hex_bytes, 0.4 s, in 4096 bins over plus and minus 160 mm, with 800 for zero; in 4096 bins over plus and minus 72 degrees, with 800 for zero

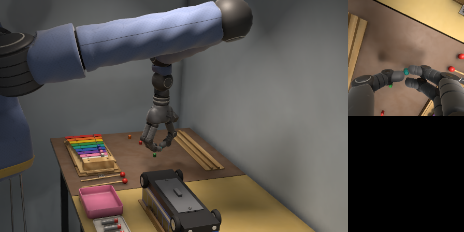R -19 644 1592, 0 100 0, -75 0 -66, 3, tips 0 -14 158, 15 13 160, -15 9 158. Base. Camera 719, 2 31 95, 100 -6 0

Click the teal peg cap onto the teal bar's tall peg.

342A257ED800800800FFB8008008008008008008008008008008007FF
